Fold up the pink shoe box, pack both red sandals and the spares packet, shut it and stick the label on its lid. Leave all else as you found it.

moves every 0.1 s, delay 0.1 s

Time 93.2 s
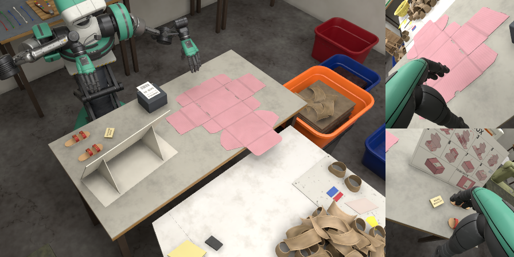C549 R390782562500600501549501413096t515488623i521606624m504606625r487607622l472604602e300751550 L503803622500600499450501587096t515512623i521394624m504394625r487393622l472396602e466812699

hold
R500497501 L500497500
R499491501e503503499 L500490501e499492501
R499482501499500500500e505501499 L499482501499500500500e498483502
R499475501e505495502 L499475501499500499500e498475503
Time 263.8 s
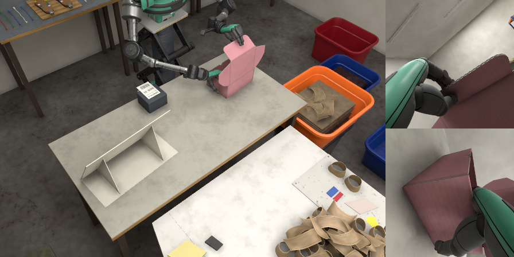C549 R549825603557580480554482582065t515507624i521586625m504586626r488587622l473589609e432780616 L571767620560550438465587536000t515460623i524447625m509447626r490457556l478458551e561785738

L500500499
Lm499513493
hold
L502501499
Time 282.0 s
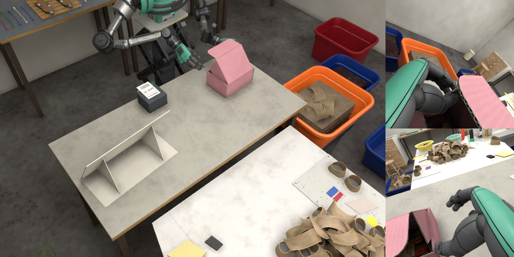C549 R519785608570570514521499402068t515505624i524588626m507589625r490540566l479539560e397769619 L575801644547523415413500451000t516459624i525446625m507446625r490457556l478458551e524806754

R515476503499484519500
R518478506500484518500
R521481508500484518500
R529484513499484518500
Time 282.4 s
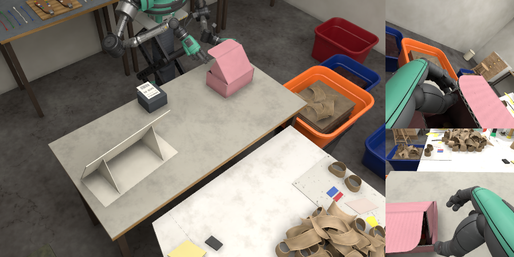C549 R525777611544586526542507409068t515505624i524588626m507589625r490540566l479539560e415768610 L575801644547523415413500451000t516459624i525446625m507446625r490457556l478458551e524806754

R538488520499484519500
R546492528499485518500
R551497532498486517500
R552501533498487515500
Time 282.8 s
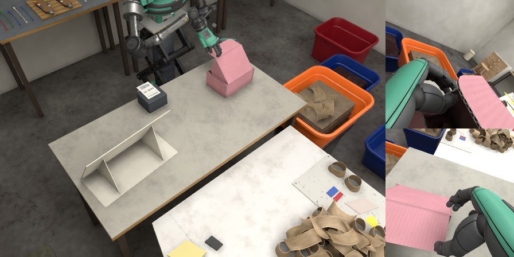C549 R542774621514594531557518420068t515505624i524588626m507589625r490540566l479539560e447765608 L575801644547523415413500451000t516459624i525446625m507446625r490457556l478458551e524806754

R552502533499488514500
R544507530499490511500
R531515525499493508500e535491517
R516523517497497502500e513502509
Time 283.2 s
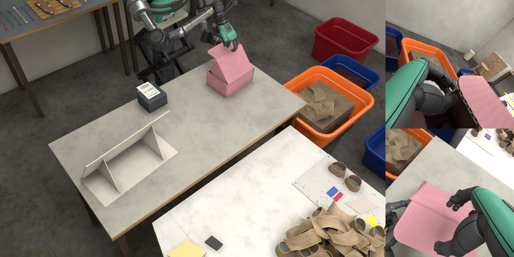C549 R558776632494595530564527428068t515505624i524588626m507589625r490540566l479539560e467759614 L575801644547523415413500451000t516459624i525446625m507446625r490457556l478458551e524806754

R505525510493499495500e494511501
R499524506488500488500
R497520504484500484500
R497516503486500486500
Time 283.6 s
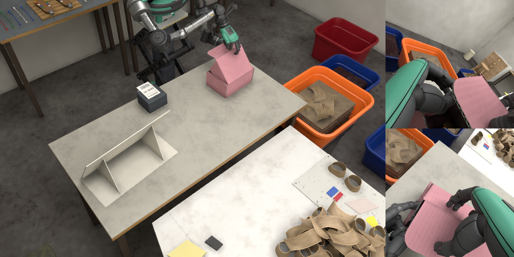C549 R560785636502598518567512427069t515505624i524588626m507589625r490540566l479539560e468762616 L575802644547524415413500451000t515459624i525446625m507446625r490457556l478458551e524806755

R498509502
Rm499498500
hold
hold
Ri500499499m500497500 Lt501488495i497507497m499505497
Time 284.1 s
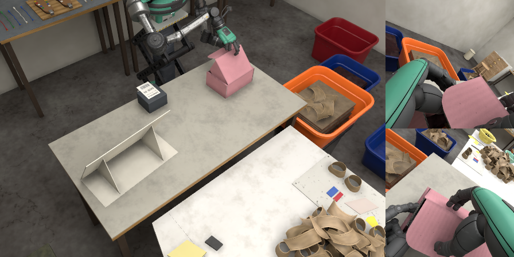C549 R560788636511599508568498427069t515505624i524589625m506590625r490540566l479539560e463765615 L575802644547524415413499452000t515459624i524446625m506446625r490457556l478458551e524806755

Lt501500500i500501500m500501500
Rm500497501 L500499499501500500500t500501500i500499500m500499500
Rm500497501 Lt500501500i501498500m500498500
Rm500496501 Lt500501500i500498500m500497500
Lt500502500i500497500m500497500
Lt501509500i500491500m500492500r500500503l500501503
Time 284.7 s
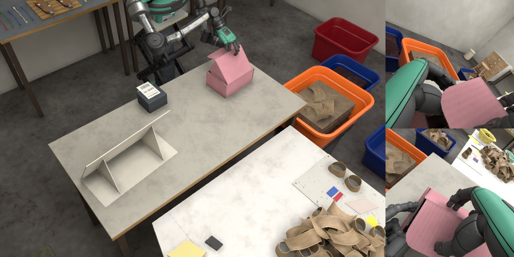C549 R560788636511599508568498427069t515505624i524588625m506590626r490540566l479539560e463765615 L575802644547524415412500452004t514462624i525443625m506443625r490457556l478458551e524806755

Ri500500501m500496500 Lt501517499i500487500m500487500r500501504
Rt500500501 Lt501525499i499483500m500484500r500502507l501502506
Rm500496500 Lt501529497i499482500m500482500l500501504
Rt501502501 Lt501531496i499482500m500482500r500500504l500500503
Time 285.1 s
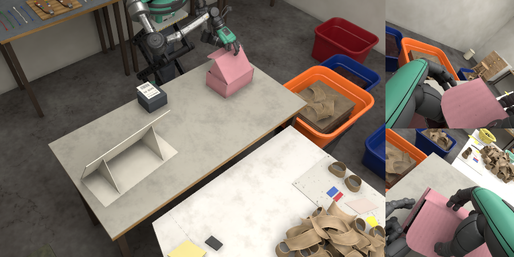C549 R560788636511599508568499427070t514504624i524588626m506589626r490540566l479539560e463765615 L575802644547524415412500452037t515480624i524428625m507428625r490459561l478460555e524806755

Rt502502500 Lt501531495i500482500m500482500r500500502l500500502
Rt502507500i500497500m500496499r500500499l500500499 Lt503527495i500485500m500484500r500500502
Rr500501498l500500498 Lt503517497m500490500
Rl500500497 Lt502507499r500500502l501500501
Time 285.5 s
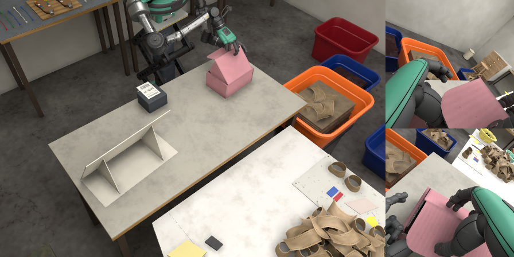C549 R560788636511599508568499427070t513503624i524588626m506588626r490540566l479539560e463765615 L575802644546524415412500452089t516513620i524408626m507409625r490459564l478460558e524806755

Rr500500498 Lr500501501
Rr500500498 L500499500501505500500t500497502
Rl501500499 L502499500501514500500t500494502l500501501
Rr500501498l501501499 L496499508500516501500t499493502
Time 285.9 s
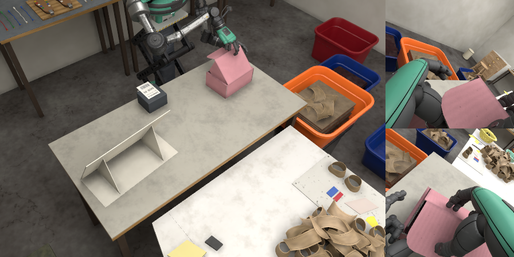C549 R560788636511599509568499427069t513504624i524587626m506588625r490540563l478539557e463765615 L575802644544524413411500455096t516519619i524404625m507404625r490460566l479460559e525806756

Rl500501498 L484499522500509501500t499493501
Rr499501498 L484499532502506501500t499493502
Rm500498500r499500497l500500498 L499496536506510501500t499491503e518479548
Rt500501500i500501500m500499500 L520493535511518500500e538464555
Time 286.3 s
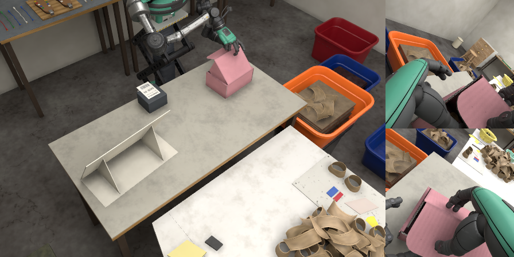C549 R560789636511599509568499427064t515508625i524586626m506587625r490541561l478540555e463765615 L570802653528526407404500471090t515509622i524404625m507404625r490460566l479461560e530800776

Rt500499500r500500499 L536492531515525499500t500495502e550449555
Rt500498500i500502500m500500501r500500501l501500501 L537492522515528496500e554441544
Rt500498500r500500502 L528493510513526494500e552441526
Rt500498500r500500502l500500502 L519497501512522493500t500499500e545448510
